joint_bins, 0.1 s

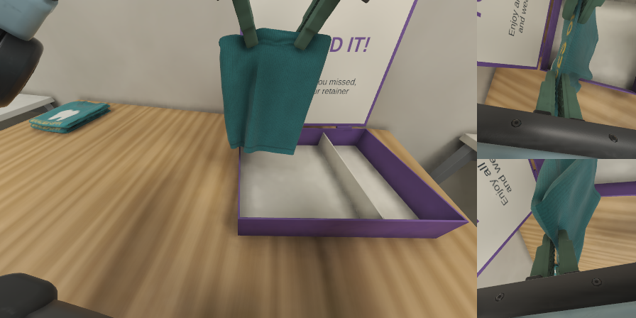R joints 158 14 -83 61 -66 89 130, 600 -18 331, 24 41 -88, -92 -19 -34, 7. L joints 152 20 -68 75 -85 99 -22, 586 69 333, 38 -27 -88, -92 -19 -34, 6. Torso joints 253. Base. Head 12 42. Camera 243 17 359, 73 16 -67, 21 -98 0

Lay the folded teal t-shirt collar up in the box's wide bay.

128 128 128 128 128 128 128 19 128 128 128 128 128 128 128 10 128 128 119 128 128 128
